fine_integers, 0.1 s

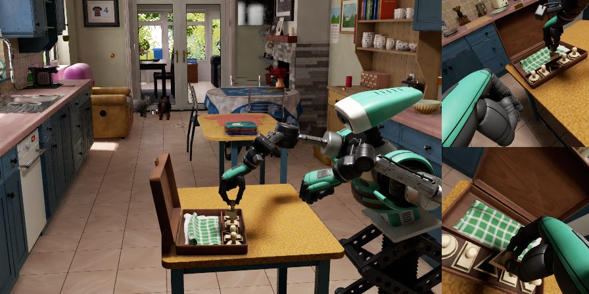R 637 67 131, 0 2 -100, 98 -21 0, 12, tips 15 33 125, 23 59 125, 5 60 126, -10 43 56, -22 41 51. L 448 344 221, 3 -39 -92, -95 29 -15, 0, tips 21 -44 80, 17 -48 125, 6 -44 74, -10 -40 66, -22 -39 60. Base. Camera 881 1632 714, -13 -96 -24, -99 13 0
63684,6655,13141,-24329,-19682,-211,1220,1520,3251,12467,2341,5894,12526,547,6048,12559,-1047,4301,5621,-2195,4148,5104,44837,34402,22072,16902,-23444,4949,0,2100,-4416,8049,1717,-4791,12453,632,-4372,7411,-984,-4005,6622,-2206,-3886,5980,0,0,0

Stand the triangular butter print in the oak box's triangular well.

63812,6555,10296,-24033,-20146,-119,0,1590,4717,12041,2262,5240,12342,541,5291,12253,-1068,4329,5610,-2150,4128,5148,44854,34381,22071,16903,-23445,4944,0,2147,-4432,8045,1723,-4847,12442,616,-4405,7419,-974,-3990,6692,-2172,-3874,6042,0,-5,0
